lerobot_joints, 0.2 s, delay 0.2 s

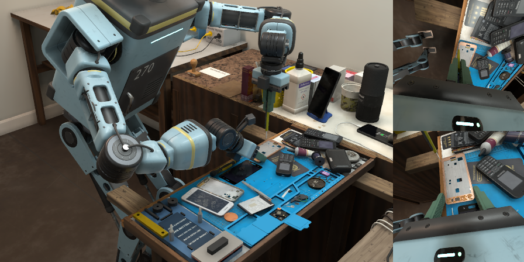R joints 77 33 -79 106 -119 38 -8, 459 27 780, 20 74 -64, 97 -26 0, 67. L joints 109 36 -84 112 84 -94 -30, 454 138 896, 0 0 -100, 96 -26 0, 6. Torso joints 397. Base. Camera 945 -1145 1535, -45 76 -47, 86 51 0
{"right_j1.pos": 76.9, "right_j2.pos": 33.0, "right_j3.pos": -78.6, "right_j4.pos": 106.3, "right_j5.pos": -119.5, "right_j6.pos": 37.8, "right_j7.pos": -7.5, "right_grip.pos": 61, "left_j1.pos": 108.8, "left_j2.pos": 36.5, "left_j3.pos": -83.9, "left_j4.pos": 112.4, "left_j5.pos": 83.8, "left_j6.pos": -93.6, "left_j7.pos": -29.9, "left_grip.pos": 5, "t1.pos": 397.4, "forward.pos": 0.0, "left.pos": 0.0, "turn_left.pos": 0.0}

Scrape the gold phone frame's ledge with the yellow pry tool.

{"right_j1.pos": 76.9, "right_j2.pos": 32.9, "right_j3.pos": -78.7, "right_j4.pos": 106.1, "right_j5.pos": -119.4, "right_j6.pos": 37.9, "right_j7.pos": -7.5, "right_grip.pos": 52, "left_j1.pos": 109.1, "left_j2.pos": 21.7, "left_j3.pos": -85.1, "left_j4.pos": 107.1, "left_j5.pos": 82.9, "left_j6.pos": -94.1, "left_j7.pos": -20.5, "left_grip.pos": 0, "t1.pos": 398.0, "forward.pos": 0.1, "left.pos": -0.1, "turn_left.pos": 0.0}
